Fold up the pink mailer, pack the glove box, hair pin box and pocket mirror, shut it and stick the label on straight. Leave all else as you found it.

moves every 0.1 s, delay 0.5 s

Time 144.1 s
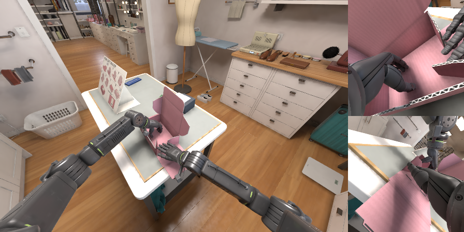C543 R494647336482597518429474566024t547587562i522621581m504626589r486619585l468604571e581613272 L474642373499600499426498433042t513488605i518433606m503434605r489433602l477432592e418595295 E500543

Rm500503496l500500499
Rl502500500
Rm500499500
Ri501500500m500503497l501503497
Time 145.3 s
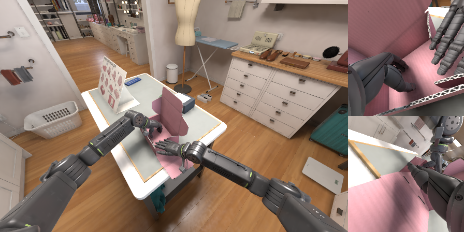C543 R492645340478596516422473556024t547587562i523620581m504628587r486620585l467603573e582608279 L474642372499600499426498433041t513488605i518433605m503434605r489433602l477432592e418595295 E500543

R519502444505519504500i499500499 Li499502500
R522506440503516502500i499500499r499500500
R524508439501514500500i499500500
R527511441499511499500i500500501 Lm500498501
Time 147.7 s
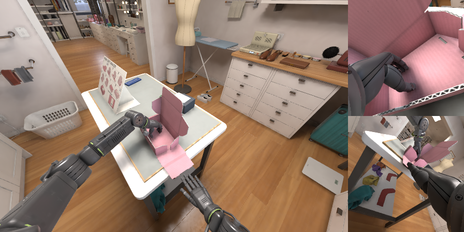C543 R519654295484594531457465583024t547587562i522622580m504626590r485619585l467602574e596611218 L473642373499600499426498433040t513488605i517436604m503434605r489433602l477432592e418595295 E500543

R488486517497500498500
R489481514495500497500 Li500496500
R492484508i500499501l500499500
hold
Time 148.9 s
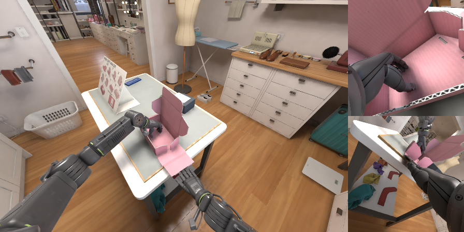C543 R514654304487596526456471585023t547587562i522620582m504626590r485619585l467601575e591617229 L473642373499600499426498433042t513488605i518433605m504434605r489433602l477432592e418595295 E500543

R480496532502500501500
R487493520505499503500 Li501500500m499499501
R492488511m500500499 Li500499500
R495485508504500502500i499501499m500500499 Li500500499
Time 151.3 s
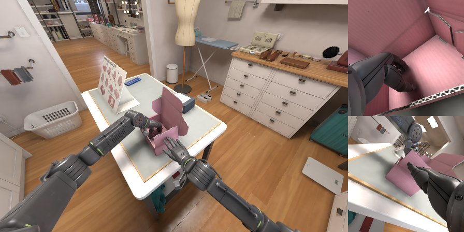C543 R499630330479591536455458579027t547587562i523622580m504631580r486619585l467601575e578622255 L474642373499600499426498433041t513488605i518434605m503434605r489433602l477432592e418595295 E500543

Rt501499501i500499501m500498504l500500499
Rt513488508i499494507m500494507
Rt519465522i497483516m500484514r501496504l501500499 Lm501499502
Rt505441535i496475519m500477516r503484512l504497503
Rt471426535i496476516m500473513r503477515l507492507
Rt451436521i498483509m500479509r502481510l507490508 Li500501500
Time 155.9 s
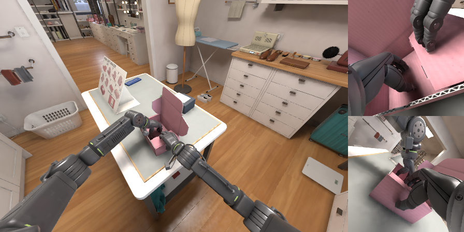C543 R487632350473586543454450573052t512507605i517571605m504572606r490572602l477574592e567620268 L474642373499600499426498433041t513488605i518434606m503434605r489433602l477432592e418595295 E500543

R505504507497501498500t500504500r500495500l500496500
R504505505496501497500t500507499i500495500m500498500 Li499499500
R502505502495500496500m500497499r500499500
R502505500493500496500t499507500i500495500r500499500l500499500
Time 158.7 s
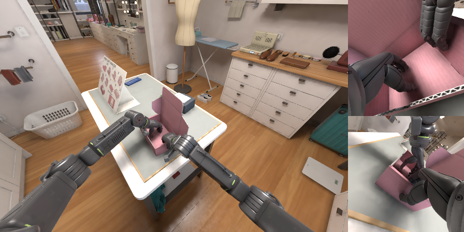C543 R490637348489598518448479583017t513527603i517557605m503557605r490559602l477556592e566616277 L474642372499600499426498433041t513488605i518434605m503434605r489433602l477432592e418595295 E500543

R501500497512501508500t502521492i499486496m500492498
R502500497516501511500t502522491i499485495 Li500502500
R502500497515500510500 Lm499498501
R501500498505500503500t503524490i499485495m500491497l501498500e506502494
R500499500495500496500
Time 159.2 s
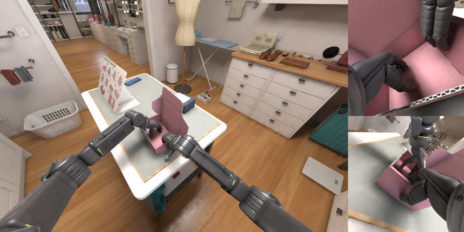C543 R490637348488597520448477582016t513528603i518556605m504557605r490557602l477555591e566616276 L474642372499600499426498433041t513488605i518434605m503434605r489433602l477432592e418595295 E500543

R499499502487501491500t503525489i500483494m500491496
R498499503485501490500
R499500502489500493500t503526487i499482493m501490495r500497499
R499500501t503528486m501490496 Li500503500
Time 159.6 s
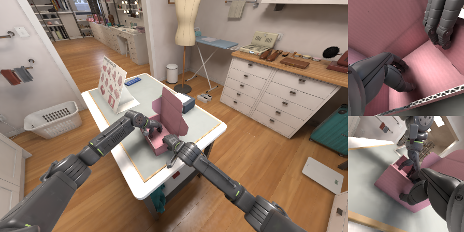C543 R490636348479592533451461578015t513528603i517556605m503557606r490557602l476558592e569619270 L474642372499600499426498433041t513488605i518434605m503434605r489433602l477432592e418595295 E500543

Rt504529485i499482493l500498500 Lm500498501
Rt504530484r500498500
Rt504531483i499481493m500490496
Rt504532482l500498500
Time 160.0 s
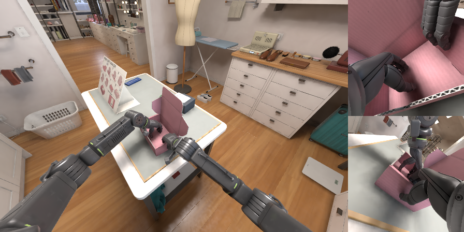C543 R490636348488597520449477583015t513528603i518555605m503556605r490557601l477556592e567616277 L474642373499600499426498433041t513488605i518434605m503434605r489433602l477432592e418595295 E500543

Rt504533482i499480492m500489496r500497500
Rt505534481i500479492
R501501499504501503500t505534479i500479491r500496499l500497499
R502502498511501507500t505535479i500478491m501488495
R503502497516501511500
R503503496520500513500
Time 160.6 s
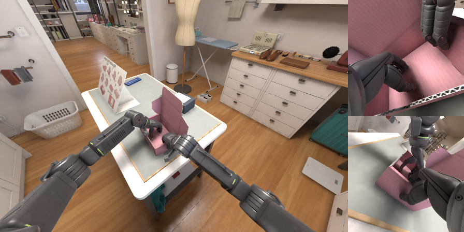C543 R490636348489598518448479583014t513528603i517555605m503556605r490556602l477555592e567615278 L474642373499600499426498433041t513488605i518434605m503434605r489433602l477432592e418595295 E500543

R502504496518500512500
R501505497515500509500
R499504499506500504500t504532481i497483492m500492496r501497499
R499503501496501498500
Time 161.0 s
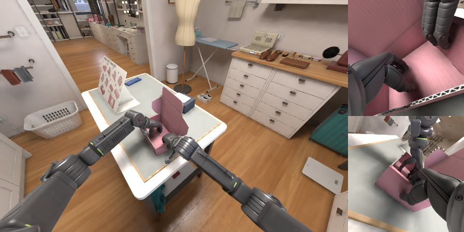C543 R491636348484595526450469581014t513529603i519555605m503555605r489556602l476555592e569617274 L474642373499600499426498433041t513488605i518434605m503434605r489433602l477432592e418595295 E500543

R498502503488501493500
R497501505483502489500t505530482i499482492l502494499 Lm501498501
R497500505483501489500
R498498504485501490500
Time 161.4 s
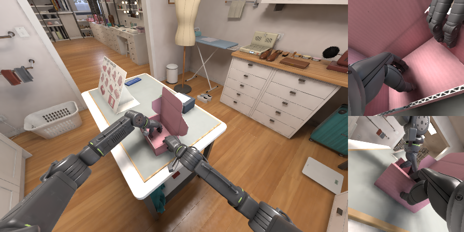C543 R491637348475588541453452574008t513531602i519552605m503553604r490554601l476558592e571620266 L473642373499600499426498433041t513488605i518434605m503434605r489433602l477432592e418595295 E500543

R499498504489501494500 Li500504500
Rt505531482r500498500l500498500
hold
Li499504499
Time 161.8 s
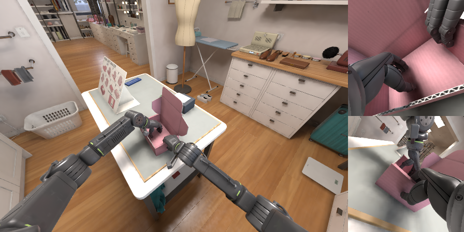C543 R490637348483595527449468580008t512531602i515551604m503552603r490554601l477555591e568617274 L473642373499600499426498433042t513488605i518433605m503433605r489433602l477432592e418595296 E500543

R499499502500500500500t506533480i502484494m501493499r500498500
R499498501
Li500501500m500499501
Rt505532480i503483492m500493497r500497499 Li500498501
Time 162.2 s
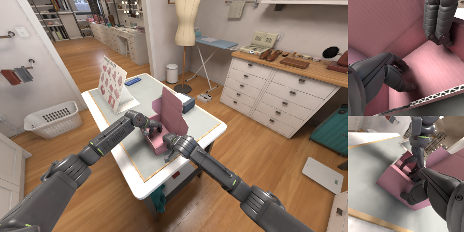C543 R490637348489598518448479583005t512532602i514548603m503550602r490552601l477553591e567615278 L473642373499600499426498433041t513488605i518434605m504434605r489433602l477432592e418595295 E500543

R499499502499500499500 Li501497501
R499500502496500497500 Li501496501
R498502502492500495500i499485493l499499500 Li501495500
R498503502492500495500
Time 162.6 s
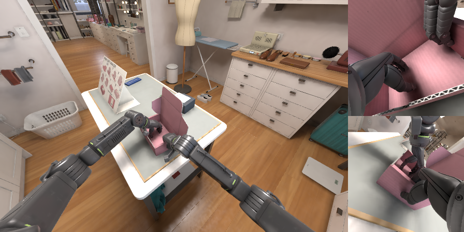C543 R490637348489598517448479583004t513532602i514548604m504549604r490551601l477553591e567615278 L473642373499600499426498433040t513488605i517437605m504433605r489433602l477432592e418595295 E500543

R498504502493500495500 Li501495500m500500501
Ri501484492l501499500
R499504502 Li500497501
Re500498504
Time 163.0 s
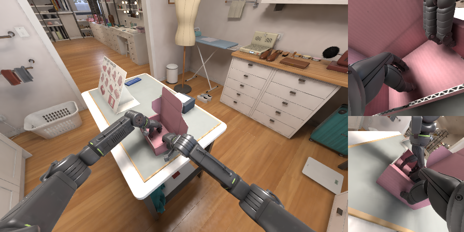C543 R491637348491599514448484584003t513532602i517548604m503549603r490550601l477553591e566614279 L473642373498600499426498433040t513488605i517437605m503433605r489433602l477432592e418595295 E500543

Li500498501m500501502
Lm500501501
hold
Li500498500m501501501
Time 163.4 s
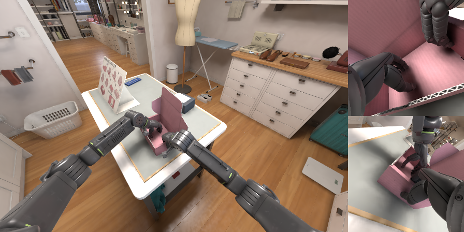C543 R490637349495600508447491584003t512532602i514548603m503549603r490550601l477552591e564613282 L473642373498600499426498433042t513488605i518433605m503433605r489433602l477432592e418595296 E500543

Rt504530483i503484493m500495498
R499502502t501515494i502493497m500498499r500499500
R499499503t500499500i500501500m501500500r500501500 Lm501502501
R499498503m500501500l500501500 Li499499500
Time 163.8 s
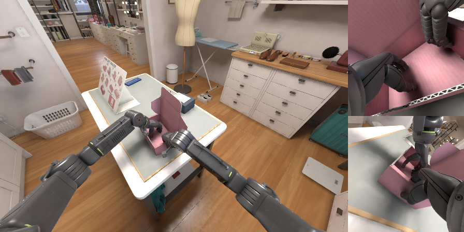C543 R490637349496600508447491584003t512532602i514548603m503549603r490550601l477551591e564612283 L473642373499600499426498433042t513488605i518433606m503433606r489433602l477432592e418595296 E500543

Rt500499499i499502500m500502500r500502500l500503500 Lm501502500
Rt500500499i499503500m500503500r500503500l500503500 Lm500501500
R500498500t500499499i499504500m500504500r500504500l500504500
R500489500t500490501i500511502m500510502r500510501l500510500
R500477500t500488502i502510502 Li500499500
R500466500m500507501
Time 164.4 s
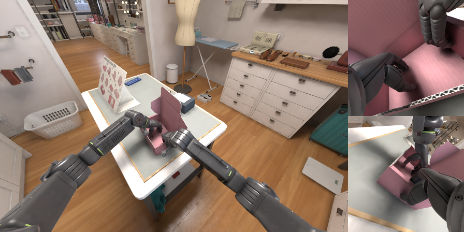C543 R490637349496600508447491584009t512528603i514549603m503550603r490551601l477552591e564612283 L474642373499600499426498433041t513488605i518434606m504434605r489433602l477432592e418595295 E500543

R500461499t500497501i503503501e505482520
R500466493498500499500m500501500e510478522
R501476485497500498500i502501500r499501500l499501501e514478520 Li500500499
R502489482e514484512
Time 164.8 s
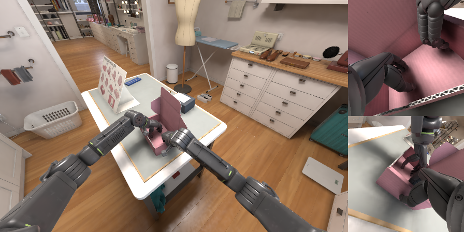C543 R490634349496600508447491584027t512520604i514559605m503559605r490560601l478562591e564611284 L474642372499600499426498433041t513488605i517433605m503434605r489433602l477432592e418595295 E500543

R503500485497499499500e513490506
R502508491e511493503 Li500500501
R501511495e508495502
R501509498e506496501 Li500501501
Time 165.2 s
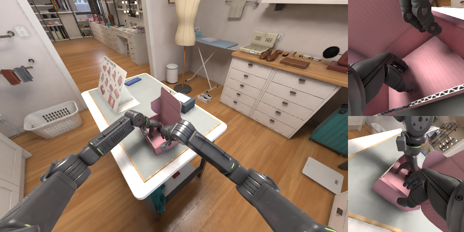C543 R490623347496600507447492585033t512516605i517562606m503562605r490562602l477564591e566606289 L474642372499600499426498433042t513488605i518433605m503434605r489433602l477432592e418595295 E500543

Re503498501
hold
Rm500501501
hold
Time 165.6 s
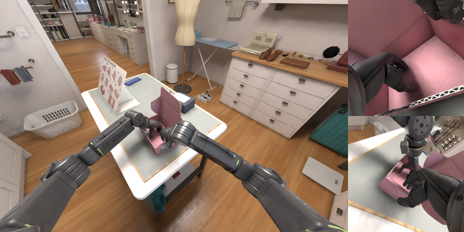C543 R491624343497600505446495584033t512516605i518562605m503562605r489562602l477565592e570603291 L473642372499600499426498433041t513488605i518433605m503434605r489433602l477432592e418595295 E500543

hold
R500504500m501501501e501498501
R500507500e503497502 Li500502500
R500509500e504495503
R500510499e504495503 Lm500501501
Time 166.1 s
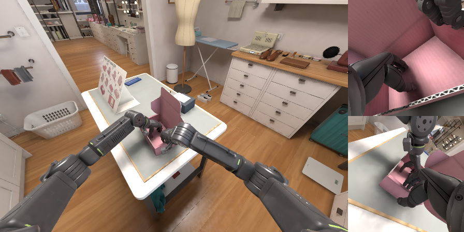C543 R491625343497600504446495584033t512516605i518562605m503562605r489562602l477565592e571603291 L474642373499600499426498433041t513488605i518433605m503434605r489433602l477432592e418595295 E500543

Re503497502
Rm500502502
R500503499e502496503
R500499499m500503503e502493505 Lm500500501
R500498499e502493505
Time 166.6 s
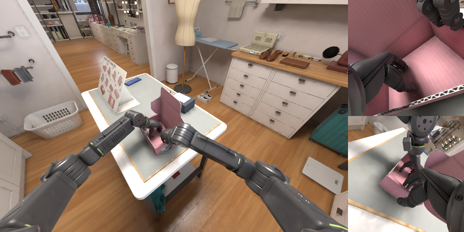C543 R491626344497600505447494584032t512516605i518562605m504561604r489562602l477565592e572601292 L473642373499600499426498433041t513488605i517433605m503434605r489433602l477432592e418595295 E500543

hold
Rm500499500
Ri500499500m500498499
hold
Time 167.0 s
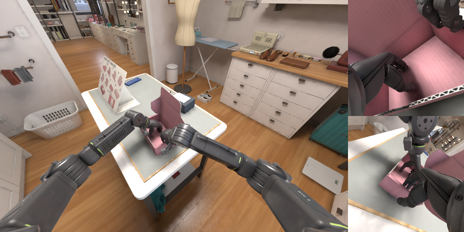C543 R491626344497600505446494584034t512516605i518563605m504563605r489562602l477565592e573600293 L474642373499600499426498433041t513488605i517434605m503434605r489433602l477432592e418595295 E500543

Ri500498500 Lm500499501
R500494499t500505500i499500500r500496500l500497500e502495503 Li501502500
R501485498i500501500e505486509
R507481492503498502500t500505500i500501500r500496500l500496500e517485505
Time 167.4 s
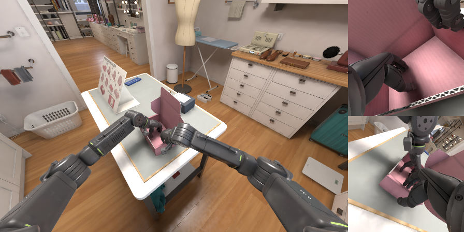C543 R491626343497600504446495584034t512516605i518563605m504563606r489562602l477565592e573599294 L474642372499600499426498433041t513488605i518434605m503434605r489433602l477432592e418595295 E500543

R516483483508494506500t500505500r500496500l500496500e534492491
R525488474513490510500t500504500r500496500l500496500 Li500502500
R530492469515488513500t500504500r500496500l500495500e556507459
R533493470515486514500t500504500r500496500l500495500e558503454
R533495476514484514500t500504500r500496500l500494500 Lm500499501
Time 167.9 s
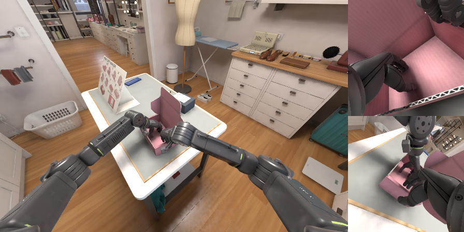C543 R491622343497600505446494584029t513521605i517563605m504563606r489559602l477561592e575596295 L474642372499600499426498433041t513488605i518434605m504434605r489433602l477432592e418595295 E500543

R533497485511481513500t500504500r500496500l500494500 Lm500498501
R533499496508479512500t500503499i500498500m500498500r500504500l500504500
R531500504505479511500t502515494i500490498m500494498
R528500510503481510500t500502500i500495500m500495500r500496500l500498499
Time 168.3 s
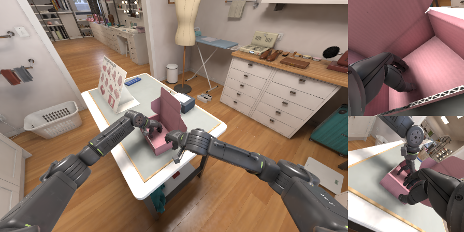C543 R499619335484597519439475575024t513526605i517563605m504563606r489554602l477556592e591597285 L473642372499600499426498433041t513488605i518434605m503434605r489433602l477432592e418595295 E500543

R524500512502483509500i500496500m500495500r500496500
R523500514501486508500i500498501m500497501r501495500e515457509
R522500515502488507500i500496500m500495500r501497500e508473506
R521499515502489506500i500496500m500495500r500498500
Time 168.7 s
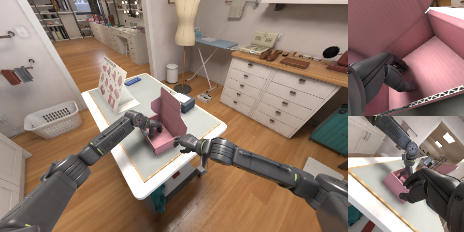C543 R508618332467591523428460557014t513533603i517560605m504560605r489555602l477556592e607589275 L473642373499600499426498433041t513488605i518434605m503434605r489433602l477432592e418595295 E500543

R518499513502489506500t500499500i500495500m500495500
R518500514501486507500i500496500m500495500 Lm499498501
R519501519502482509500t500501500i500496500m500498500
R509501527502482509500t502516494i500493497m500496498
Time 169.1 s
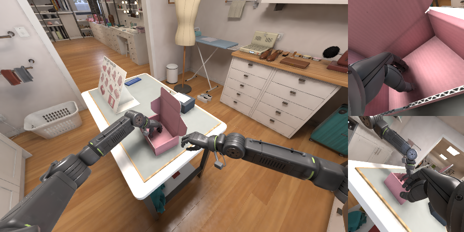C543 R516618335455588517423452543010t513532604i517555605m504555605r490549602l477550591e613576277 L473642373499600499426498433041t513488605i518434605m503434605r489433602l477432592e418595295 E500543

R490501537502487508500t500499500i500498500m500499500
R477501536501492505500t499496501
R479500525 Li500502500m500497501
Rt500497501
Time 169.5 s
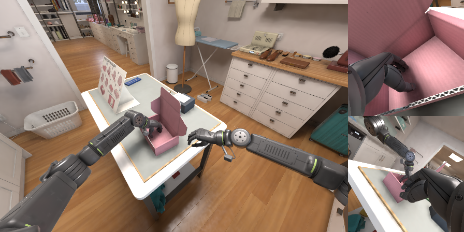C543 R522619340448584512421447531005t513531604i517549605m504549605r489548602l477550591e611582275 L473642373499600499426498433041t513488605i518434605m503434605r489433602l477432592e418595295 E500543

R495499503
hold
R499500500 Lm500497501
hold
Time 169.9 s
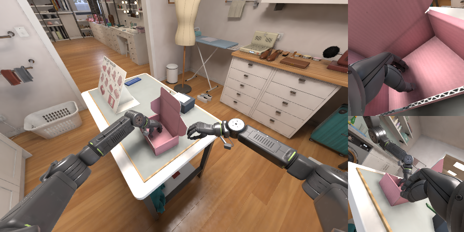C543 R518619350440580506422440520003t512532604i518548605m504548605r489548602l477550591e601589283 L473642372499600499426498433041t513488605i518434605m503435605r489433602l477432592e418595295 E500543

Re497505499
Re494512496
Re490518494
R497500498500501499500e489521492
R491499493500503499500e493519490
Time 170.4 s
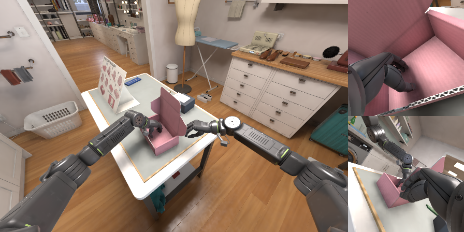C543 R517619351440580506422441520004t513531604i517548605m504548605r489548602l477550591e600589284 L473642372499600499426498433041t513488605i518434605m503434605r489433602l477432592e418595295 E500543

R485499489500506499500e499512489
R482498487499511499500 Lm501496501
R481498487499516499500
R480499488498520499500
